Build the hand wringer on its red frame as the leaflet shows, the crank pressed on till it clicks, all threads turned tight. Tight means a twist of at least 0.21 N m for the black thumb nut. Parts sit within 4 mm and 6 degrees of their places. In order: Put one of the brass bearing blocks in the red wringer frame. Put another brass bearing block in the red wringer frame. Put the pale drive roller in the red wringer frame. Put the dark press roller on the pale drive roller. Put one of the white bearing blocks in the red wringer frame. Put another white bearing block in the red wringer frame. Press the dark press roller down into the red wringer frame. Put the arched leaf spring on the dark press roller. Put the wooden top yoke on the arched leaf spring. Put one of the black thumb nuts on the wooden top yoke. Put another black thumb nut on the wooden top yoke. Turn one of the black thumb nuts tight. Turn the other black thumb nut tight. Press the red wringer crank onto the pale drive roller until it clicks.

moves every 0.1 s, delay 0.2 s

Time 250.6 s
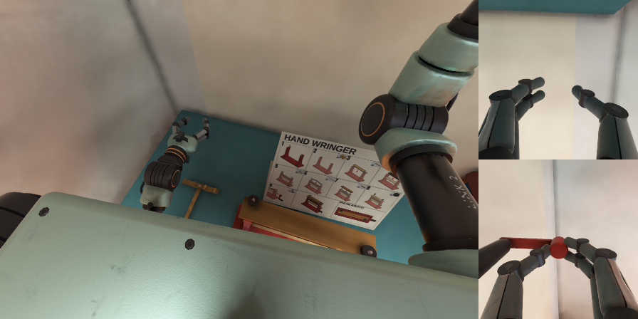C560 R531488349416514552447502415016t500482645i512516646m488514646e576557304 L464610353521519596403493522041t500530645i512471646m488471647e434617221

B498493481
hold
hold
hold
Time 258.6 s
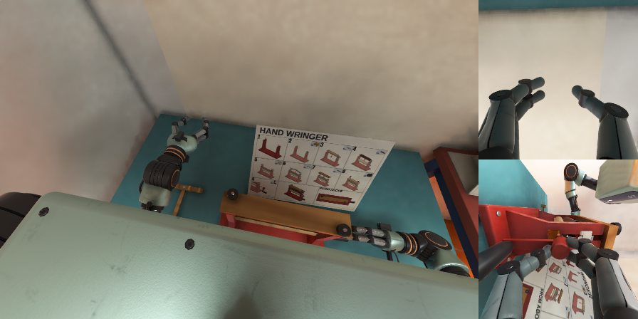C560 R584636265401500516498400493016t500485642i512519646m488516646e620588196 L464610353521519596403493523042t500530645i512471646m488471647e432617223

R492498500
R493498500
R494498500
R496498500
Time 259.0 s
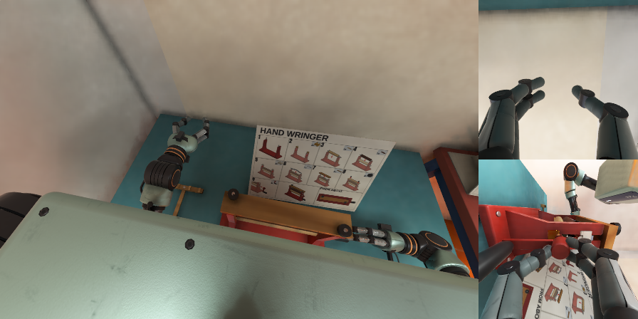C560 R584636265401500516499400492016t500485643i512519646m488516646e619588196 L464610353521519596403493522042t500530645i512471646m488471647e433617222

hold
R498499499
hold
hold
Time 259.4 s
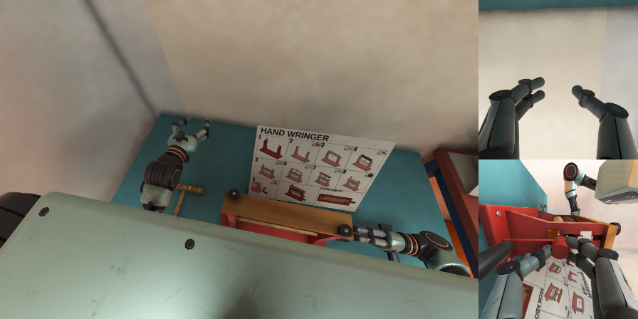C560 R584636265401500516499400492016t500484643i512519646m488516646e620588196 L464610353521519596403493522042t500530645i512471646m488471647e434617222

R495499500
R492498500
R489497500501499501500
R488497500
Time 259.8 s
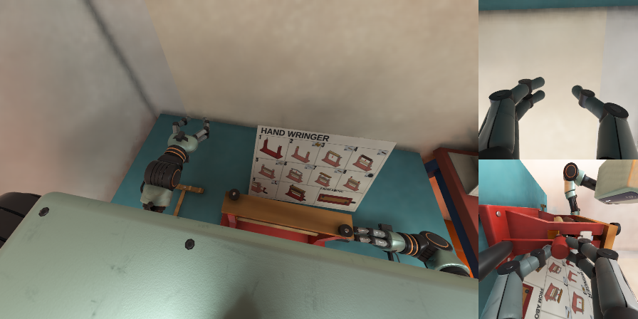C560 R584636265401500516499400492016t500484643i512519646m488516646e619588196 L465610353521519596403493522042t500530645i512471646m488471647e434617222

hold
R498497498
R501497497
hold
